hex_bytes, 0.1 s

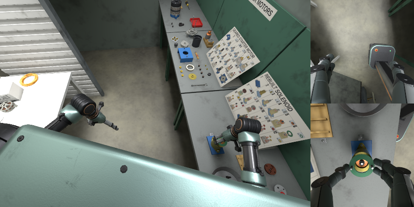R 389 750 188, 0 100 -1, -99 0 -11, 54, tips 0 -38 146, 12 34 146, -12 33 147. L -288 681 255, 0 100 0, 97 0 -25, 126, tips 0 75 145, 12 -74 147, -12 -74 147. Base. Camera 1660, 0 86 50, 100 0 0

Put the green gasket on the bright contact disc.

7FD80083B800800800B04800800800800800800800800800800800800800800800000800800800800800800800800800800800800
